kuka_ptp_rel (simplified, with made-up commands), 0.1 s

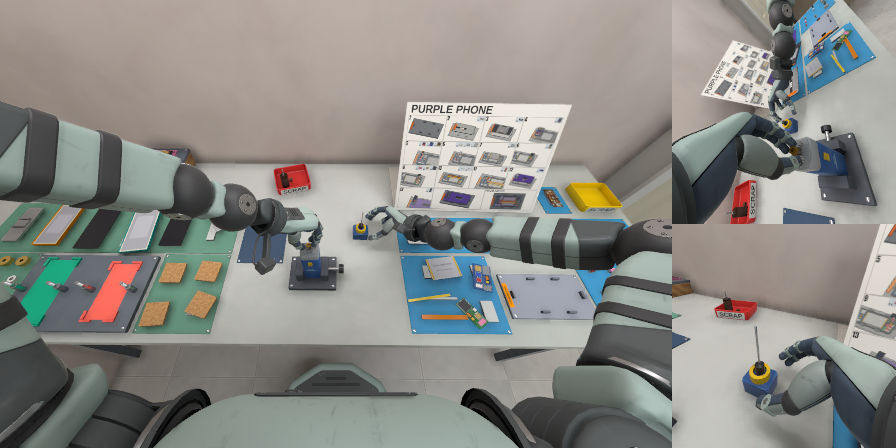R joints 95 50 50 109 -2 15 -30, 519 -99 43, 0 70 -71, 100 -1 0, 57, tips 13 6 104, 19 75 106, 5 76 105, -8 33 55. L joints 150 17 21 132 -4 2 -51, 400 61 156, 1 -1 -100, -54 84 -1, 12, tips 13 -27 105, 20 -51 105, 6 -52 106, -8 -34 55. Torso joints 750. Base. Head 0 55. Camera 127 -1 622, 57 0 -82, 0 -100 0

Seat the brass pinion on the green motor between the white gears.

R: GRIP(51.7)
R: SET_thumb({thumb_x 0.0, thumb_y -4.9, thumb_z 0.0})
R: SET_ring({ring_x 0.0, ring_y -0.2, ring_z 1.6})
L: PTP_REL {A1 -0.16, A2 0.17, A3 -0.11, A4 -0.20, A5 -0.19, A6 -0.37, A7 -0.63}
L: GRIP(12.3)
